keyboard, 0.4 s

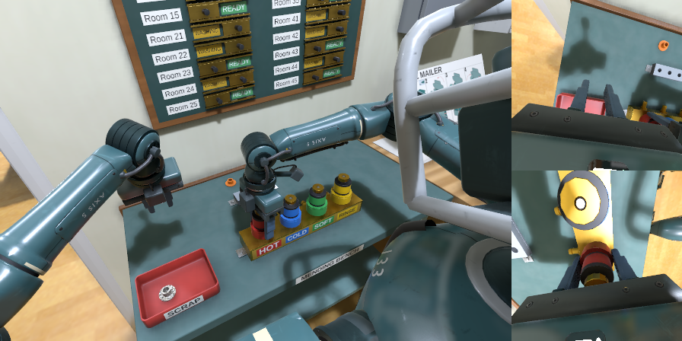R -18 485 439, -2 100 -1, 52 1 -85, 53. L -236 390 430, -16 93 34, 90 0 45, 29. Base. Camera 552, -4 59 81, 100 7 0

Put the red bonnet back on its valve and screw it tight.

R> s1 e48 l1 x9
